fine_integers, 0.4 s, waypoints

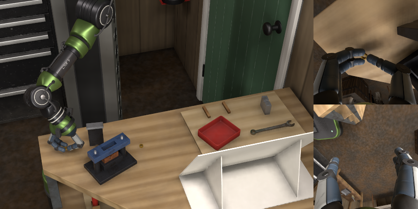R 661 -199 184, 0 0 -100, 100 0 0, 126, tips 0 -75 146, 12 74 147, -12 74 147. L 533 48 15, 0 0 -100, 19 98 0, 3, tips 0 10 128, 12 -10 131, -12 -9 131. Base. Camera 1667 448 1285, -74 -6 -67, -8 100 0
66108,-19883,18400,-22198,-22198,33,12610,0,-7485,14559,1152,7362,14674,-1152,7362,14674,53251,4810,1468,-3063,-31218,-26,251,0,1026,12802,1151,-1001,13107,-1152,-869,13062,0,0,0

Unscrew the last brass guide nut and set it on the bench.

66099,-19870,18410,-22195,-22194,46,12610,0,-7483,14560,1152,7360,14675,-1151,7360,14675,53261,4756,219,-3057,-31241,31,48,0,926,12802,1152,-841,13038,-1151,-799,12995,8,-8,-3
